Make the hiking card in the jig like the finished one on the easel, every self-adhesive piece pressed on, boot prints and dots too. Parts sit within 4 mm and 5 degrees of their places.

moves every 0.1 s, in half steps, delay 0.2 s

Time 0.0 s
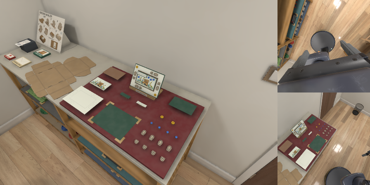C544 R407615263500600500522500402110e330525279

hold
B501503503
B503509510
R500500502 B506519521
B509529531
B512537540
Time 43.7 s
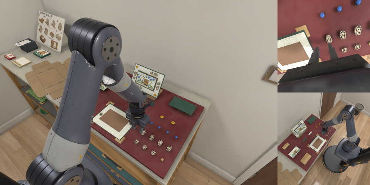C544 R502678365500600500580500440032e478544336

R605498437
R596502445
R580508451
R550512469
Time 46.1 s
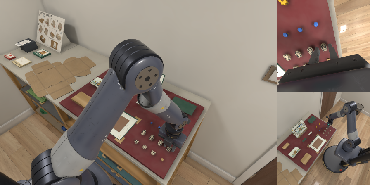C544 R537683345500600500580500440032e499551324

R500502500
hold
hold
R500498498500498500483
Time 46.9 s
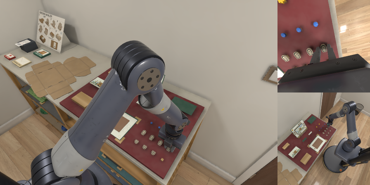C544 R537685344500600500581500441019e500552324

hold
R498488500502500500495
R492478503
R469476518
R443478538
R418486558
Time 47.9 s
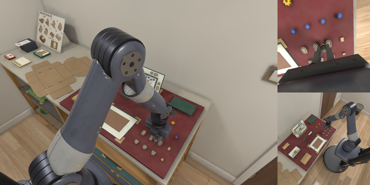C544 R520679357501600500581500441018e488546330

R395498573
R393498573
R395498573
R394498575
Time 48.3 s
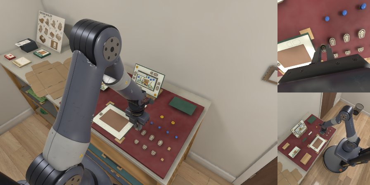C544 R496679373501600500581499441018e474545341

R396498575
R394498575
R397498571500500502500
R405502568
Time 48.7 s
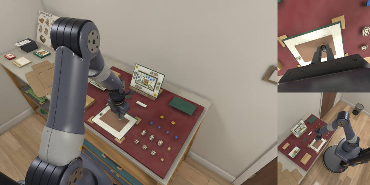C544 R473679390501600500581499441018e460547349

R420510557
R452516533
R481518513
R498512502
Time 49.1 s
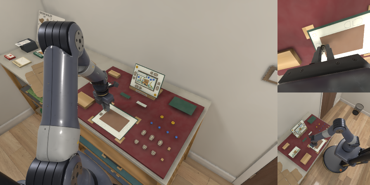C544 R452680404501600500581499441018e448551356

hold
hold
hold
hold
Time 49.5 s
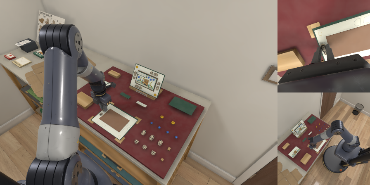C544 R449682406500600500581500441018e447554359

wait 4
R502498498
hold
hold
hold
R500504496
R500508496
R500510496500498500500
R502510498
R502506498
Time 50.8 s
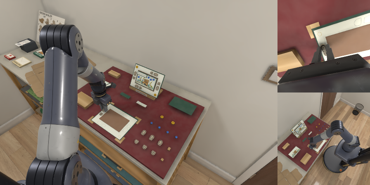C544 R449683406500600500581500441018e447554359

R500502498
hold
R500498498500500500510
R502498498502500500506
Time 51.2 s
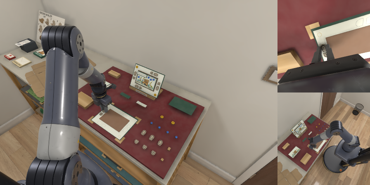C544 R450685406500600500581500442018e447555360

hold
R500498498500500500500
hold
hold
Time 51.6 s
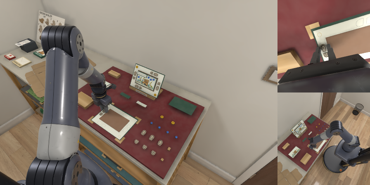C544 R450685406500600501581500442024e447555360

hold
R500494498
R502488496
R509488493
R515490489
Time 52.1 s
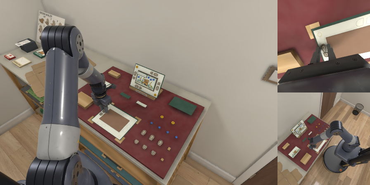C544 R449685406500600500581500442024e447555360

R517498487
R515504489
R509506493
R502506496
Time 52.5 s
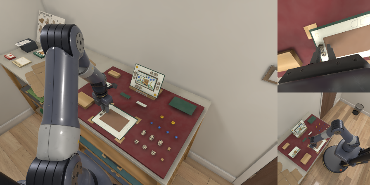C544 R452683404500600501581500442024e448553358

R500508498
R500508498
hold
hold
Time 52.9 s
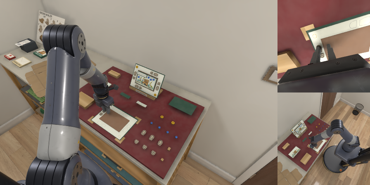C544 R453685404500600501581500442024e449554359

hold
R502494498
R502484498
R504476494
R511476487
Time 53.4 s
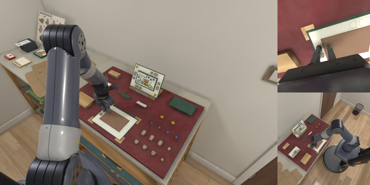C544 R453684404500600501581500442024e449554359

R532478466
R556484442500500500507
R576490423
R584494414500498500500
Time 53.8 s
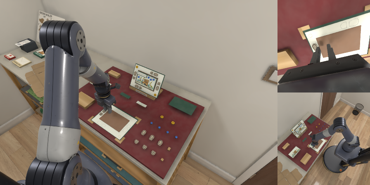C544 R458679399500600501581500442024e451550355

R587496410
R586496412
R589498410
R589498410498498498500
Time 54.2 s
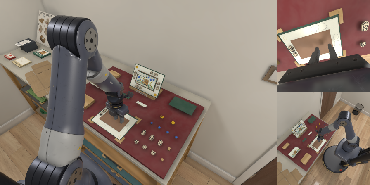C544 R476678380500600501582501442031e461544346

R586496412
R586496412
R586498412500498500500
R586498414
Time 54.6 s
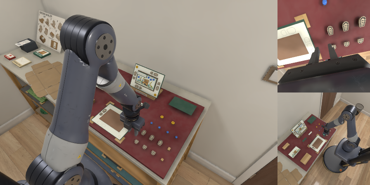C544 R495678361500600501582500443031e474542335

R580502419
R571506431
R545512457
R519514481
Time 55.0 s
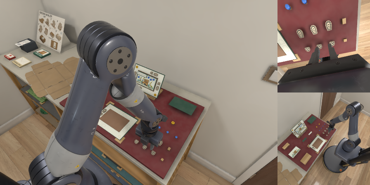C544 R513678343499600501583501444031e485541324

R504510496
R502502500
hold
hold
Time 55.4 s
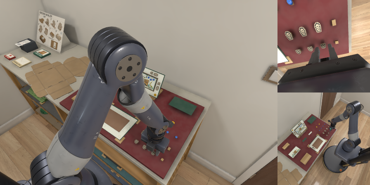C544 R517681339500600501583500444031e490544322

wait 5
R498500500
hold
hold
hold
R498508500500504500500
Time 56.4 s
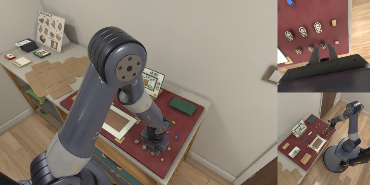C544 R517681339500600501583500444031e490544322

R498516500500508500500
R498516500
R500512500
R500506500
R500504500
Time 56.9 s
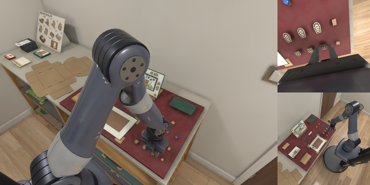C544 R517683339500600500581500441031e492545323

hold
hold
R500498498500500500483
hold
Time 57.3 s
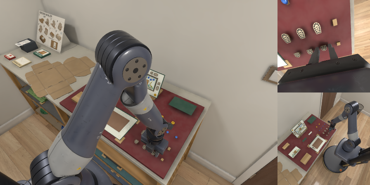C544 R517685339500600500581500441031e493546324

hold
hold
R498500500
hold
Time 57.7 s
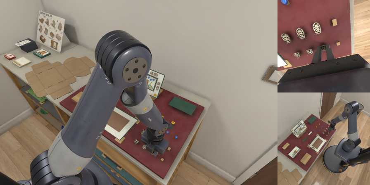C544 R517684339500600500581500441017e493546324

R498500500500500500496
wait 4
R498490500
R496480504500504500500
R484476521500518500500
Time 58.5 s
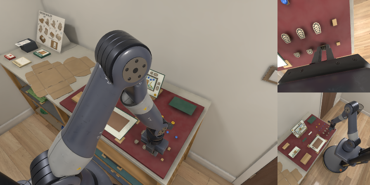C544 R517684339500600500581500441017e493546324

R471478546500536500500
R453484573500556500500
R439490592502570500500
R435494600502576500500
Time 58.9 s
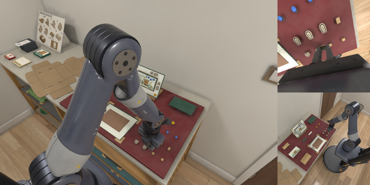C544 R513680346500600500567500426017e487543325

R437496600502578502500
R437498602502578502500
R435498604502580502500
R435500600502578500500
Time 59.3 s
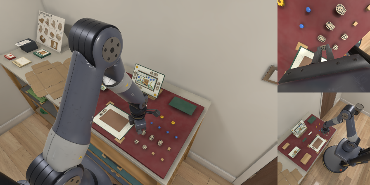C544 R499678368501600500516500401017e477544336

R437500598502576500500
R444506588502568502500
R455512573502556502500
R473518542502534500500
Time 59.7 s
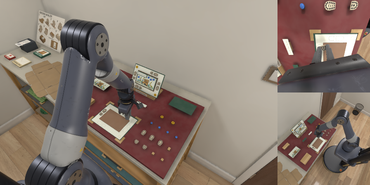C544 R485678391501600500460500409017e468548347

R489518515500514500500
R498512502500504500500
hold
hold
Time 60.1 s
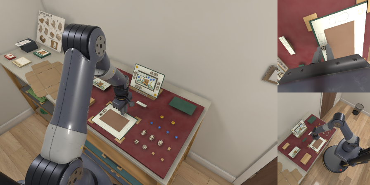C544 R479682399500600500441500419017e464553354

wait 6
R502498496
hold
hold
hold
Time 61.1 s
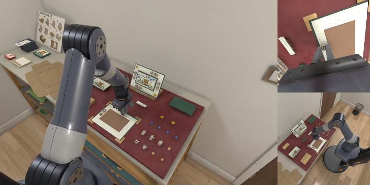C544 R480682399501600500441500419017e464553355

R500504496
R502508494500502500500
R502510494
R500508496
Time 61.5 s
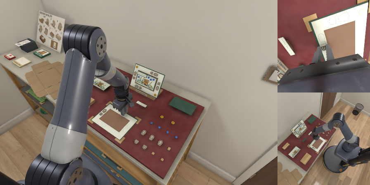C544 R480683398501600500441500420017e464553355

R500506498
hold
hold
R500500498500500500510
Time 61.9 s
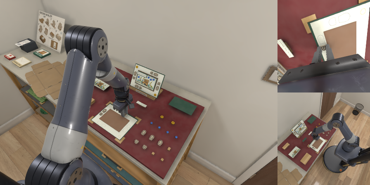C544 R480685398500600500440500420017e465554356

R500500498500500500505
hold
hold
hold
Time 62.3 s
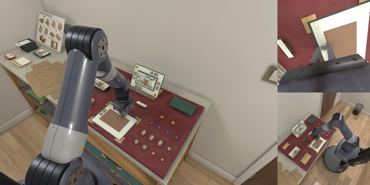C544 R480685398501600500440500420022e465555356

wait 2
R500492498
R500486498
R497488492
R491492485
R489498485
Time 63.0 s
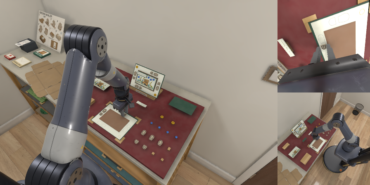C544 R480683398501600500440500420022e465554355

R489502487
R493506489
R498508494
R502508498
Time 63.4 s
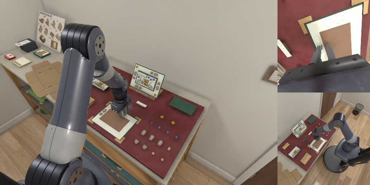C544 R478684395501600500440500420022e464552354

R502506500
hold
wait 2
R500494498
R502482498
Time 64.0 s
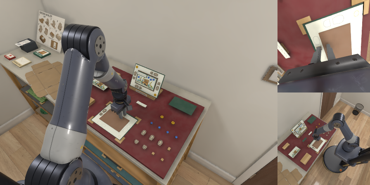C544 R478685395501600500440500420022e464553355

R504474496500496500500
R511476489500490500500
R536480466500468500500
R562482444500444500510
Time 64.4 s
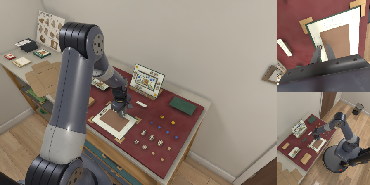C544 R478681394501600500442500419022e463551353

R581486426500426500500
R590492418500416500500
R592494418500414500500
R594496418500414500500
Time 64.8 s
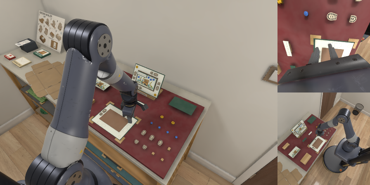C544 R493678382500600500484500401032e470547345

R594498416498414500500
R592500418498414498500
R585504426500420498500
R573508435500432498500
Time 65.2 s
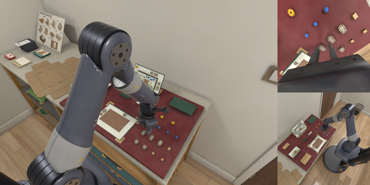C544 R513677364500600500547500412032e482545335

R547512457498456498500
R521514481498480498500
R506510496
R500504500500498500500
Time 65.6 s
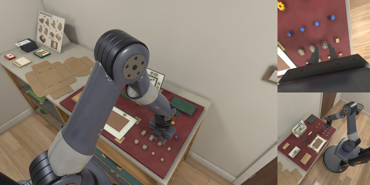C544 R527679352500600500579500439032e492547327

hold
hold
hold
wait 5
R498500500
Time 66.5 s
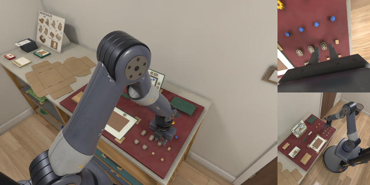C544 R527680352500600500580500440032e493548328

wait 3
R500506498
R500514498500498500500
R500516498
R500512498
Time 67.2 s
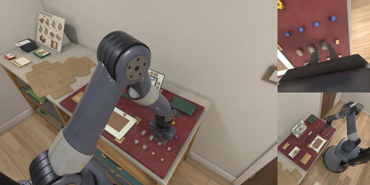C544 R527681352500600500580500440032e493549328

R498508498
hold
hold
R500500500500500500483
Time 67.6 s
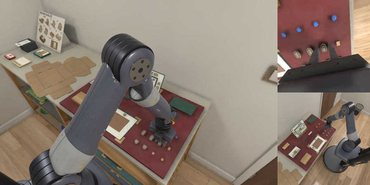C544 R527684352500600500581500441032e495550329

hold
hold
hold
hold
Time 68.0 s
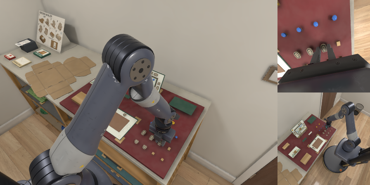C544 R527685352500600500581500441019e495551329

R500498498500500500495
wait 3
R498490500
R494480504500504500500
R479474519500522500500
R459476539500544500500
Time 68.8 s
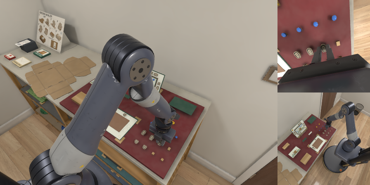C544 R527684352500600500581500441018e495550329

R435482564500570500500
R420492579502588500500
R414496586502594500500
R414496586502594502500
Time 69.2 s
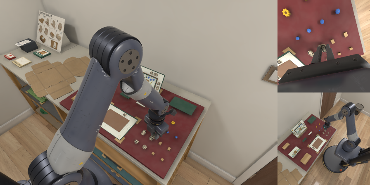C544 R518679361500600500557499418018e487547333

R414496586502596502500
R416500584502594500500
R427506575502584500500
R437512564502572502500
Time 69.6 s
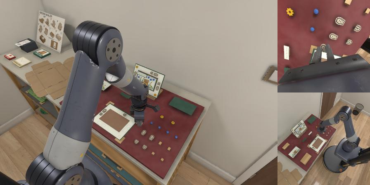C544 R499678380500600500489500401018e475547343

R463516536502544502500
R487518513500518500500
R498512500
R500504498
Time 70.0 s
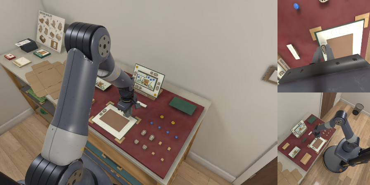C544 R486681393500600500442500419018e468551351

hold
hold
hold
hold
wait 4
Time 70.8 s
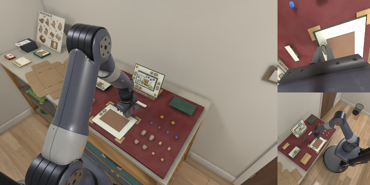C544 R486682394501600500441500420018e468552352

hold
R500502496
R500508496
R500510498
R500510498
R500506498
R500504498
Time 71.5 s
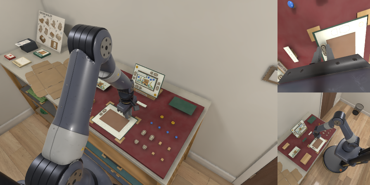C544 R486684394501600500441500420018e468553353

hold
R500498498500500500510
R500498498502500500505
hold
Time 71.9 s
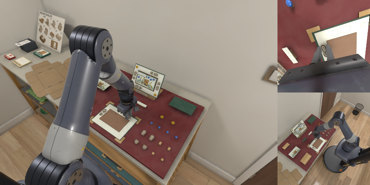C544 R486685394501600500441500420018e469554354

hold
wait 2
R500492498
R500488496
R497488492
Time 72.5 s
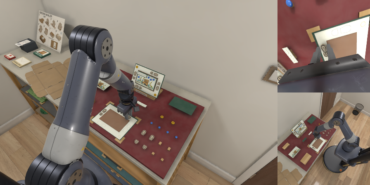C544 R486685394500600500441501420023e469554354

R491492487
R489498483
R491502485
R495506490
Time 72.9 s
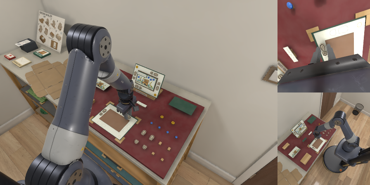C544 R485683392500600500440501420023e468552352

R498508496
R500508498
R500506498
R500506498
